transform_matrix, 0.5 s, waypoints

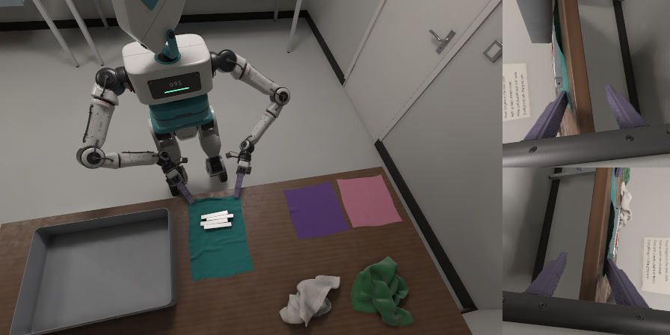R 481 -72 773, 90 30 -30, 33 -6 94, 71. L 520 133 773, 80 -51 -32, -34 5 -94, 70. Base. Camera 988 -37 1888, -46 23 -86, 35 93 6
right matrix: -0.265 0.334 0.904 0.481 0.952 -0.058 0.301 -0.072 0.153 0.941 -0.303 0.773; gripper: 0.071
left matrix: -0.493 -0.336 0.802 0.520 -0.860 0.052 -0.507 0.133 0.129 -0.940 -0.315 0.773; gripper: 0.070
base: 0.000 0.000 0.000

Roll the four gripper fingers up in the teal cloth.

right matrix: -0.265 0.338 0.903 0.438 0.952 -0.057 0.300 -0.064 0.153 0.939 -0.307 0.772; gripper: 0.070
left matrix: -0.493 -0.342 0.800 0.471 -0.860 0.054 -0.507 0.141 0.130 -0.938 -0.321 0.771
